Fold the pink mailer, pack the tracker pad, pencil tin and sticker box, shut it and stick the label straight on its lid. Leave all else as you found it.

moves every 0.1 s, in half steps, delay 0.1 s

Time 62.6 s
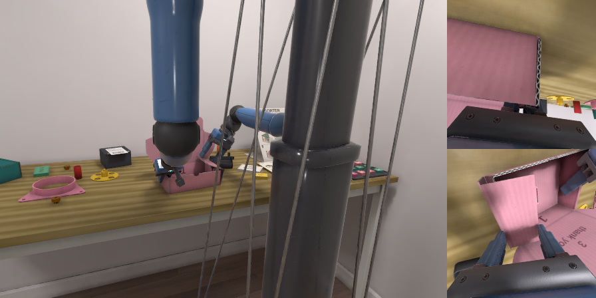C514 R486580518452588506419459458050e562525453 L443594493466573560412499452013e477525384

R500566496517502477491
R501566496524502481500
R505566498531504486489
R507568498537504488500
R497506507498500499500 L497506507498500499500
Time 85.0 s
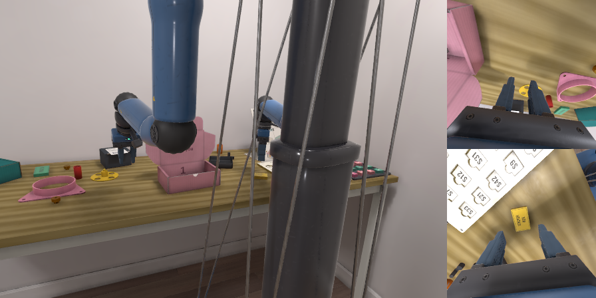C514 R545578524499600499489499401062e567525448 L415571476481592536412500453029e474525392

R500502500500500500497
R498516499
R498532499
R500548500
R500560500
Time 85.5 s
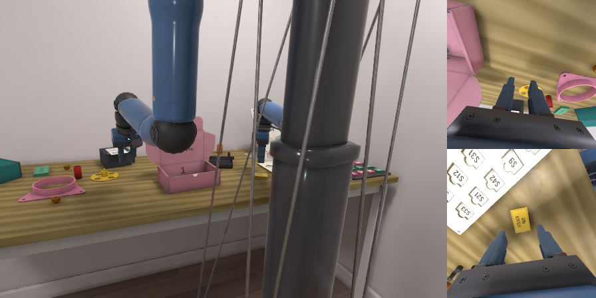C514 R544583524499600499489499401059e567525448 L415571476481592536412500453029e474525392

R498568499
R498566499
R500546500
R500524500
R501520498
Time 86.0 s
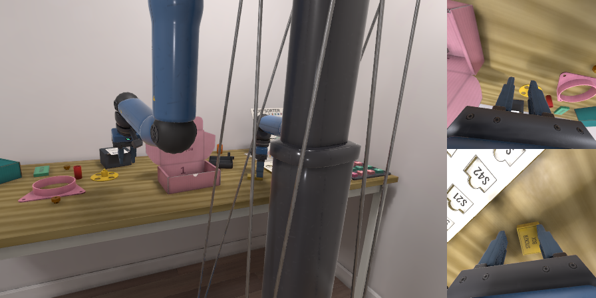C514 R544597524499600499489499401059e567525450 L415571476481591536412500453029e474525392

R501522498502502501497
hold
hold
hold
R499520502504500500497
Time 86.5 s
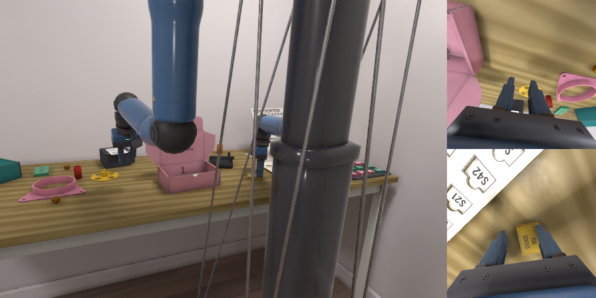C514 R544597524499600497488497401056e566525451 L415571476481591536412500453029e474525392

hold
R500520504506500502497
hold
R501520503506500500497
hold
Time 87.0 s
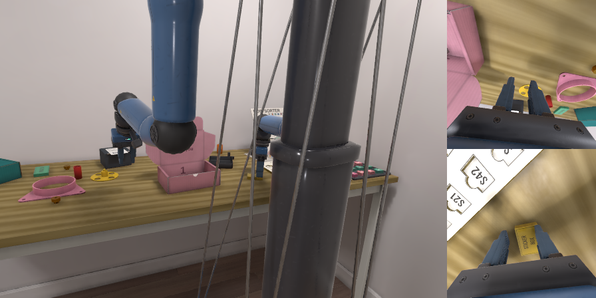C514 R544597524499600497489497401048e566525451 L415571476481591536412500453029e474525392

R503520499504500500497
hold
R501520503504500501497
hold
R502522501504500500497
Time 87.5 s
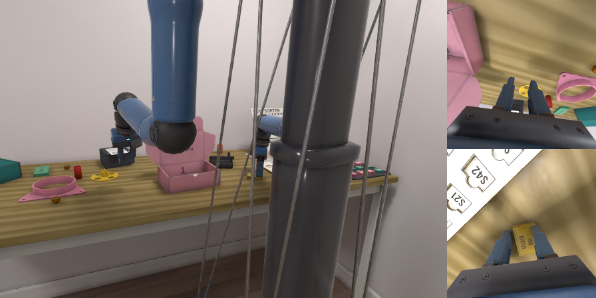C514 R544597524499600497489497401043e566525451 L415571476481591536412500453029e474525392

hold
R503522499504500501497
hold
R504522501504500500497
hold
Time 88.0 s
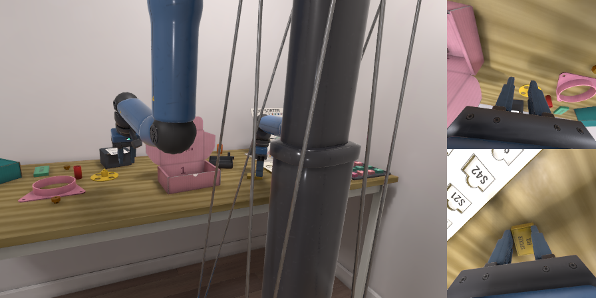C514 R544597524499600498489498401036e566525450 L415571476481591536412500453029e474525392

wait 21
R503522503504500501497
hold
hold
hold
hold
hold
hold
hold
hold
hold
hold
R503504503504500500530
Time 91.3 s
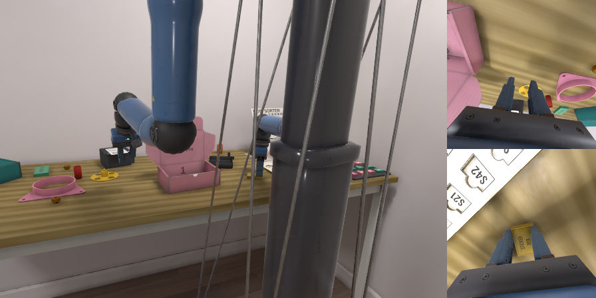C514 R544597524499600498488498401036e566525450 L415571476481591536412500453029e474525392

R501488503
R491482501504502501500
R480484497
R473492492
R473502492
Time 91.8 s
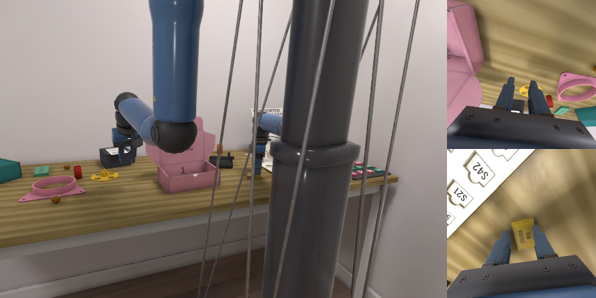C514 R540594524499600499487499401057e567525449 L415571476481592536412500453029e474525392

R484510496
R496514500
R499518502
R500520500
R501516498
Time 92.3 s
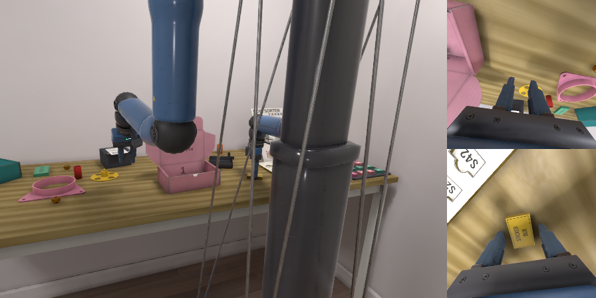C514 R538599523499600499487499401066e566525450 L415571476481592536412500453029e474525392

R500510500
hold
hold
R500500500500500500497
hold
hold
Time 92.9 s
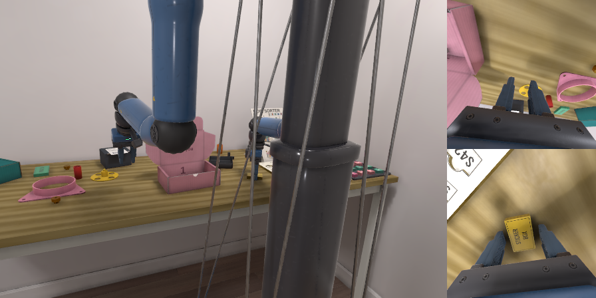C514 R538600523499600499487499401063e566525450 L415571476481592536412500453029e474525392

R500500500500500500497
hold
R500500500500500500497
hold
R500500500500500500497
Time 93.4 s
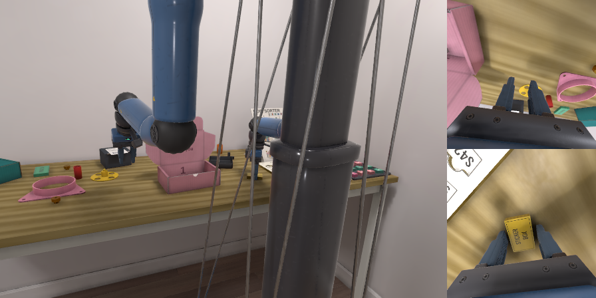C514 R538600523499600499487499401057e566525450 L415571476481592536412500453029e474525392

hold
R500500500500500500497
hold
R500500500500500500497
hold
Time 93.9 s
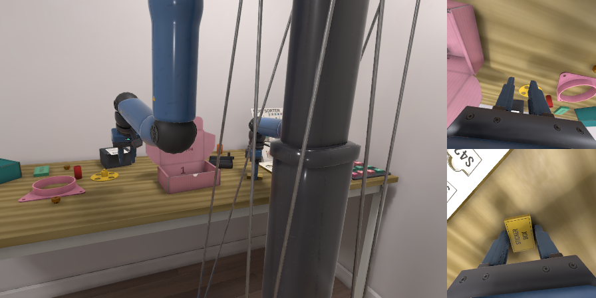C514 R538600523499600499487499401048e566525450 L415571476481592536412500453029e474525392

R500500500500500500497
hold
R500500500500500500497
hold
R500498500500500500497
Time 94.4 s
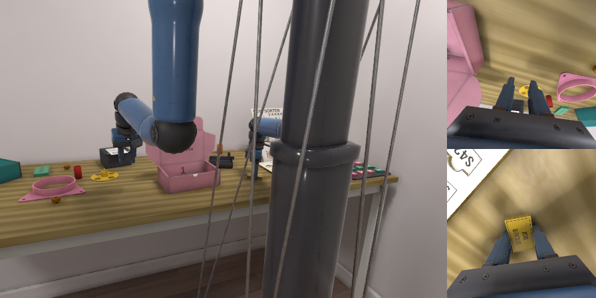C514 R538600523499600499487499401043e566525450 L415571476481592536412500453029e474525392

hold
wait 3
R503478499
R503454499
R500430500
R496414499
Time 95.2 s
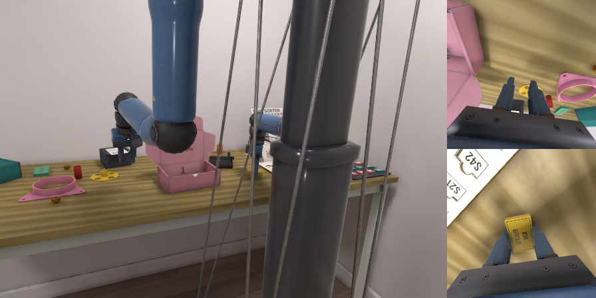C514 R538591523499600500487499401042e567525449 L415571476481592536412500453029e474525392

R482412496500506500500
R463420490500514500500
R436450482498528499500
R413480476498540499500
R403498474498546499500
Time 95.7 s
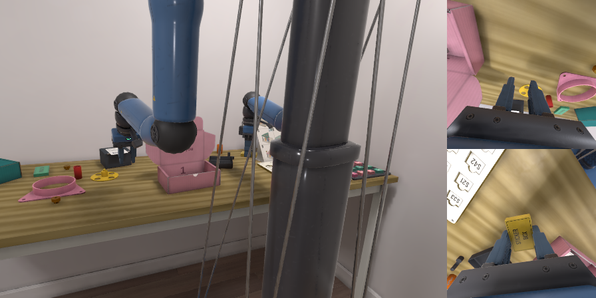C514 R525574520499600500468500405042e565525451 L415571476481591536412500453029e474525392

R401504473500546500500
R402508471499546502500
R402508471497548501500
R402506471497548501500
R404506472499546502500
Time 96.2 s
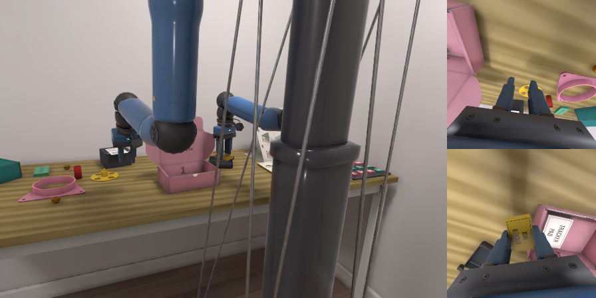C514 R498575512500600499430499429042e556524458 L415571476481592536412500453029e474525392

R405506473500546500500
R409506474500542500500
R424504480499528502500
R445502486499512502500
R473502492
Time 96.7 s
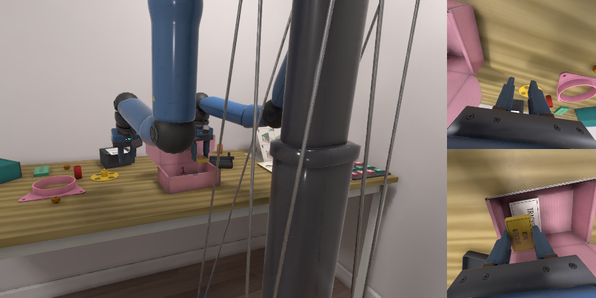C514 R476577507500600500412499453042e543520462 L415571476481592536412500453029e474525392

hold
R500498500
hold
hold
hold
R500522500
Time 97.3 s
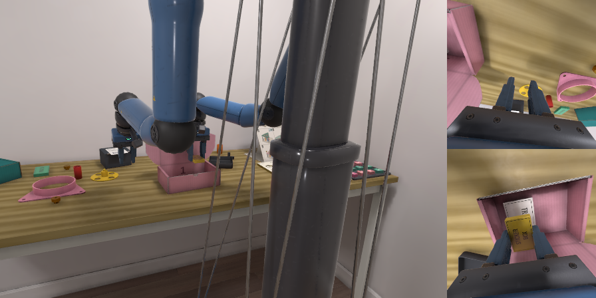C514 R475577506499600499412499453042e543520463 L415571476481592536412500453029e474525392

R502548501
R502572501
R500584500
R498562499
R500530500
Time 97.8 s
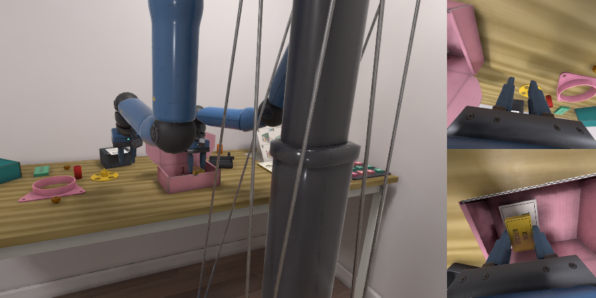C514 R475593506500600499412499453042e541520464 L415571476481592536412500453029e474525392

R500510500
R501504498500500500511
R501502498
hold
hold
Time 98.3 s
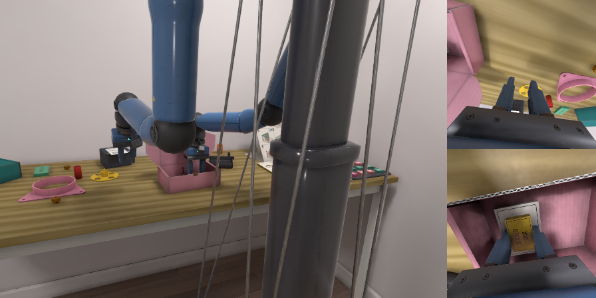C514 R475596506499600499412499453042e541520464 L415571476481591536412500453029e474525392

hold
hold
hold
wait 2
R500480500
R502456501
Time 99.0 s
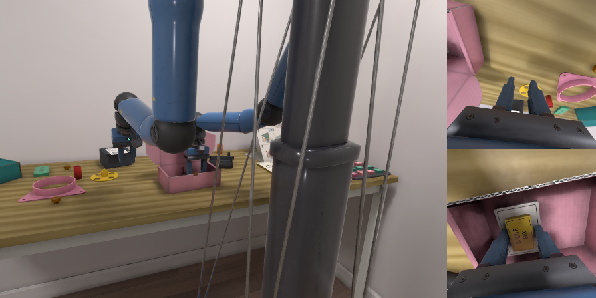C514 R475594506499600499412499453053e541520464 L415571476481592536412500453029e474525392

R502436501
R506424500
R526424499
R549436499500498500500
R574464498500496500500
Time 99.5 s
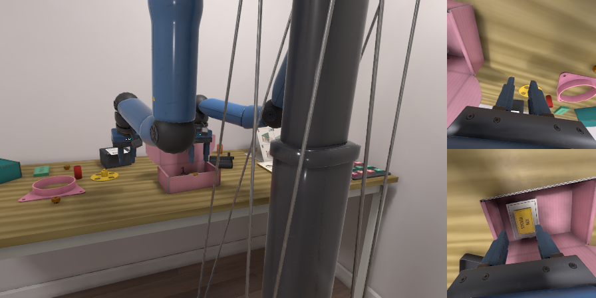C514 R481575506499600500412499452053e547522461 L415571476481592536412500453029e474525392

R588488499500496500500
R591502498500494500500
R584504498
R569504498501498498500
R550504498499498497500
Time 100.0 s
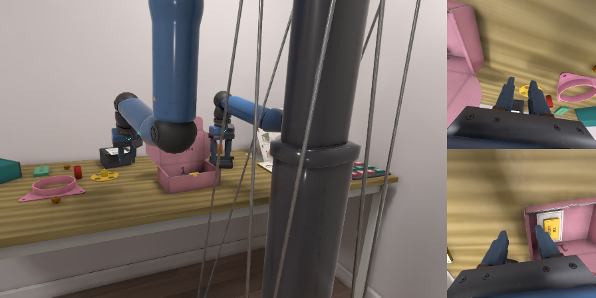C514 R503574506498600500414498449053e562525451 L415571476481591536412500453029e474525392

R526502499
hold
hold
hold
B500502499
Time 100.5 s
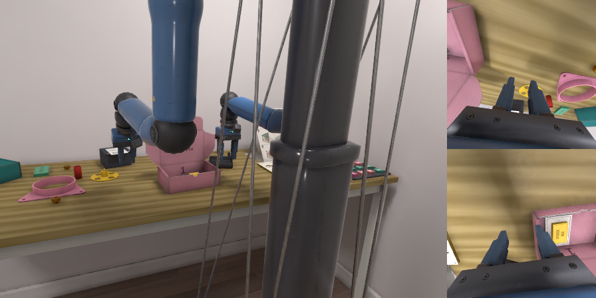C514 R507575505499600499414499449053e564525450 L415571476481592536412500453029e474525392

B501508495
B502516490
B503525484
B504533480
B506541475
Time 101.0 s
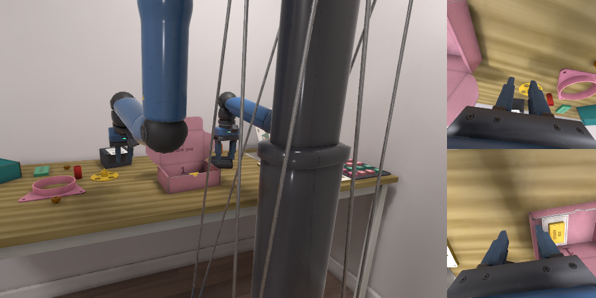C514 R503575502499600499412499453053e556525444 L410571478482591536410500457029e464525390

B507547471
R498500499 B507551468
B508554466
B509557464
B509560463
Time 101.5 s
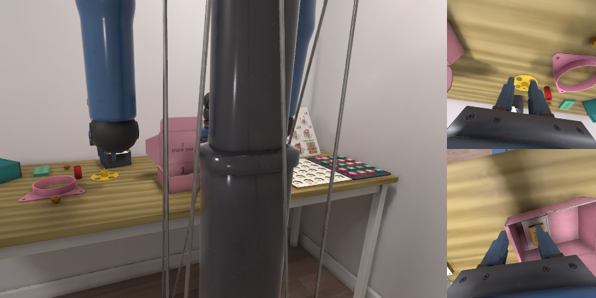C514 R488575495499600499407499464053e534525431 L393571482487591538405500469029e436525389

B509560462
B509559462
B509558464
B508555466
B507550468
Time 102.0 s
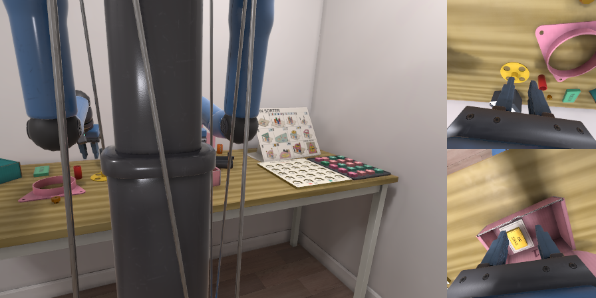C514 R470575488499600499403499477053e507525418 L374571489493591540402500483029e404525391

B506545471
B505539476
B505532480
B503524485
B502516490
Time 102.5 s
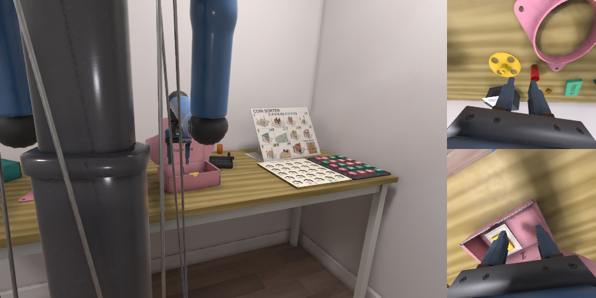C514 R459575486499600499401499486053e490525413 L363571495497592540400500492029e385525394

B501507495
hold
hold
hold
hold
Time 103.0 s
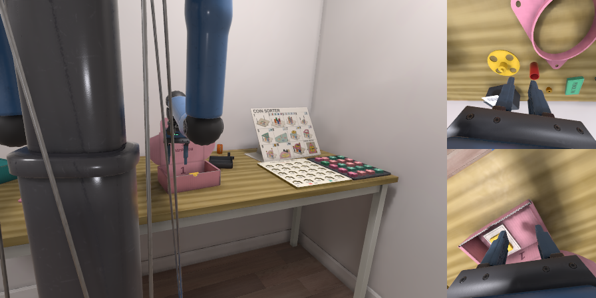C514 R459575486499600499401499487053e489525412 L364571496497592540400500492029e384525395

hold
hold
hold
hold
hold
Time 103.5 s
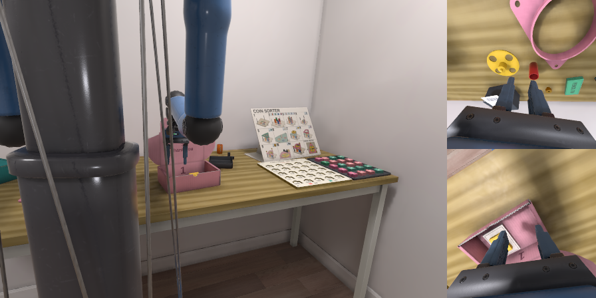C514 R458575486499600499401499487053e489525412 L363571496497592540400500492029e383525395

L483500506500496500537
L458504514500490500500
L437506525500484500500
L422508530500482500500
L415508532500480500500
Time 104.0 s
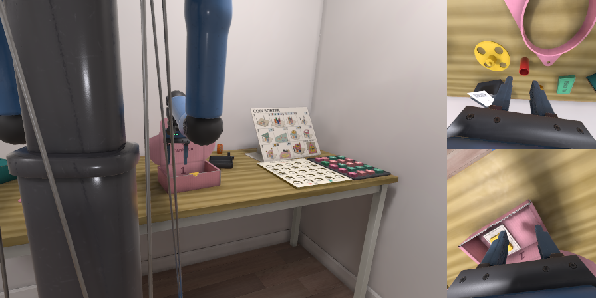C514 R459575486499600499401499487053e489525412 L350572501493591540402500482050e381525402

L415508532500478500500
L413506533499478502500
L413506533499478502500
L413508533502478501500
L413508533502478501500
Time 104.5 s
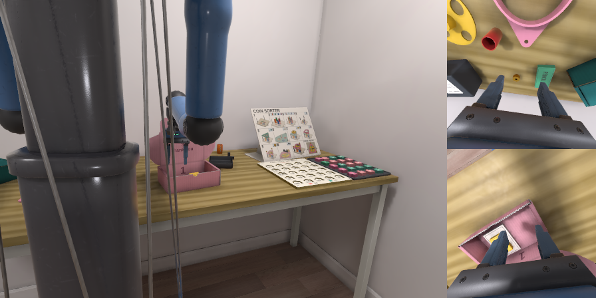C514 R459575486499600499401499487053e489525412 L326575510485591538408500462066e371521417

L413508531499478502500
L420506530499480502500
L435504525500486500500
L455502517
L478500509502498501500
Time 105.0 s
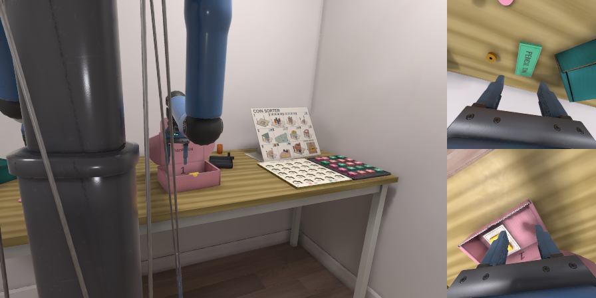C514 R459575486499600499401499487053e489525412 L307577518480592535414500449066e361514430

L493498502
hold
hold
L501516498
L499534497
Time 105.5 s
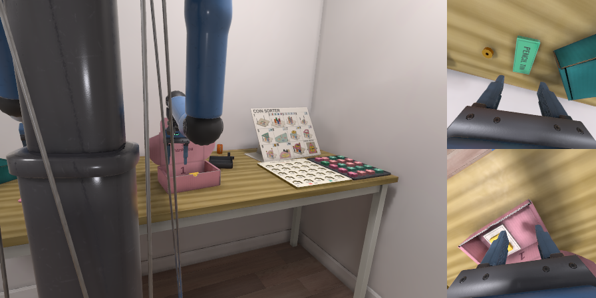C514 R459575486499600499401499487053e489525412 L306578518479591535414500448066e360514430

L498550499
L498562499
L501568498
L500566500
L500546500
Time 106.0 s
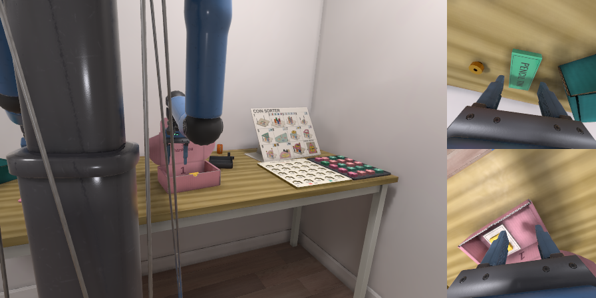C514 R459575486499600499401499487053e489525412 L306595518479591535414500448066e357510435

L500522500
L501510498
L501506498
hold
hold
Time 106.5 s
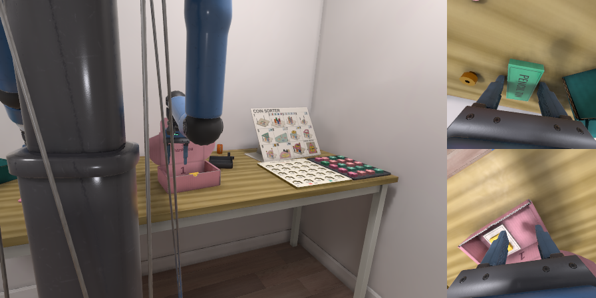C514 R459575486499600499401499487053e489525412 L306599518479591535414500448066e356509437

L500498500500500500497
hold
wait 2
L501500498500500500497
hold
L500500500500500500497
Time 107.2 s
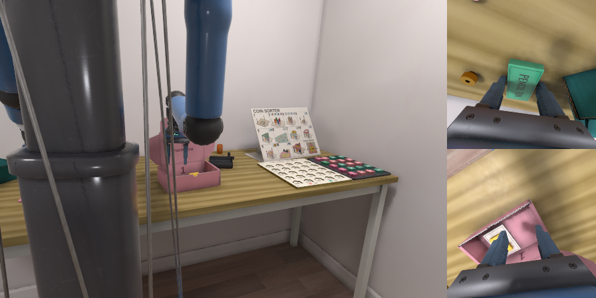C514 R459575486499600499401499487053e489525412 L306599518479591535414500448060e356509437

hold
L500500500500500500497
hold
L500498500500500500497
hold
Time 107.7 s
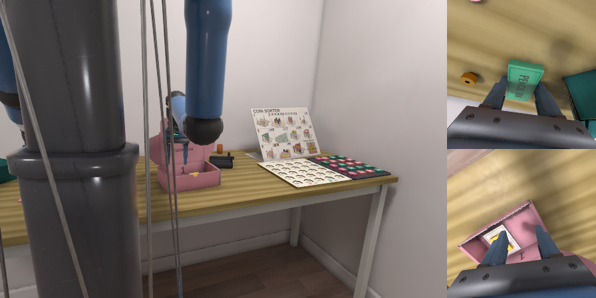C514 R459575486499600499401499487053e489525412 L306599518479591535414500448052e356509437

L500498500500500500497
hold
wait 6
L500472500
L500442500
L501416498
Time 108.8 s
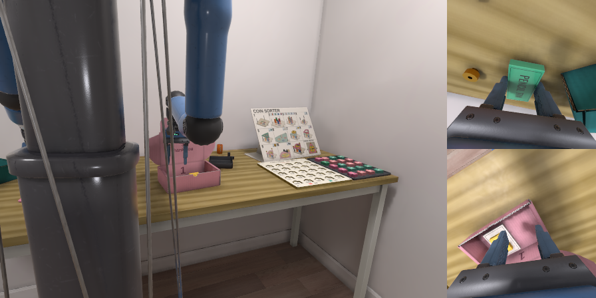C514 R459575486499600499401499487053e489525412 L305592518479591535414500448052e358511434

L501404498
L500414500
L500438500
L500470500
hold
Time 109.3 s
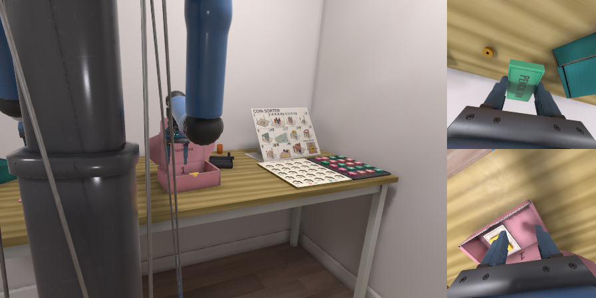C514 R459575486499600499401499487053e489525412 L306574518479591535414500448052e361514430

L499498502
hold
L500498500
hold
B500498501
B499492505
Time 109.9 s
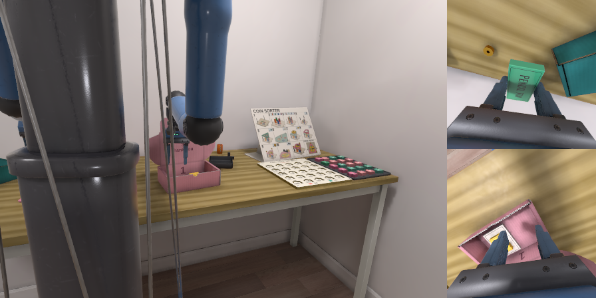C514 R459575486499600499401499487053e489525412 L306574518479591535414500448052e361514430

B498484510
B498475516
L507494498499500502500 B497467520
B497459524
B496454528
